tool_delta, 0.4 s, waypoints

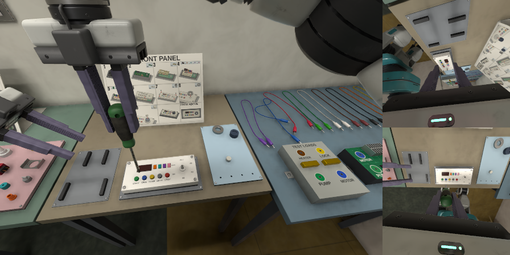R -133 200 210, 0 99 -10, 100 0 -1, 32. L -301 301 238, 70 71 2, -3 0 100, 46. Base. Camera 450, 0 70 71, 100 0 0

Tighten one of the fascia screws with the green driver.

R500500498500500500468 L500500501 B500500614
